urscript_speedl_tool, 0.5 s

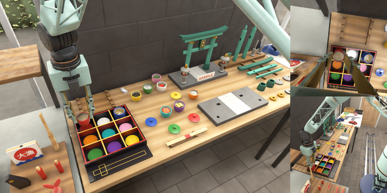R -248 574 544, 0 100 0, 90 0 43, 50. Base. Camera 1468, 1 66 75, 100 -1 0

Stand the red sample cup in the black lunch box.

speedl(in_tool([-0.001, 0.002, 0.057, 0.00, 0.00, 0.00]), a=5)
rq_move(192)
set_base([0.000, 0.000, 0.000])
